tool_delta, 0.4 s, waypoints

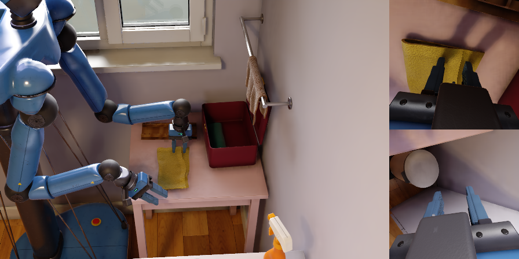R -128 1361 1183, 74 67 4, 67 -74 4, 42. L -68 1442 1526, -7 100 -1, 100 7 5, 34. Base. Camera 1468, 0 66 75, 100 0 0

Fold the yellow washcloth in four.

R500500500 L499500506 B500500500
